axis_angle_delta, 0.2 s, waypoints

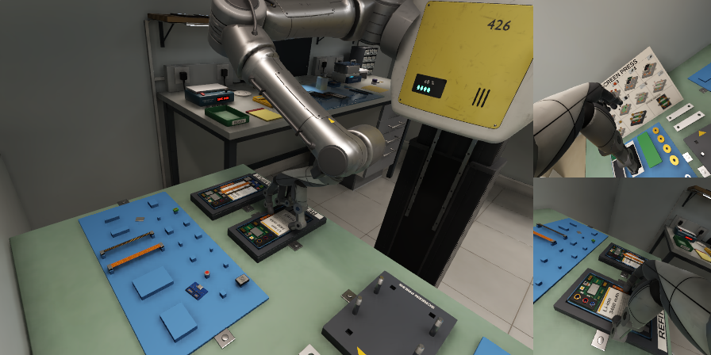R 466 -130 829, 25 2 -97, -2 -100 -3, 33, tips 14 18 127, 16 85 127, 7 49 68, -12 46 60. L 589 306 1112, 0 0 -100, -100 0 0, 104, tips 9 10 133, 25 -112 135, 7 -113 135, -11 -113 131. Base. Camera 849 219 1229, -60 -63 -50, -75 65 7

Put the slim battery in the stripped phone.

right position: 0.0 0.0 -0.2; rotation: -0.98 0.04 0.22 0.2; gripper: 3.7; thumb: -0.1 -0.5 0.0; index: 0.0 0.0 -0.1; middle: 0.0 -0.1 0.0; ring: 0.0 0.0 0.0
left position: 0.0 0.0 0.0
base: 0.0 0.0 0.0
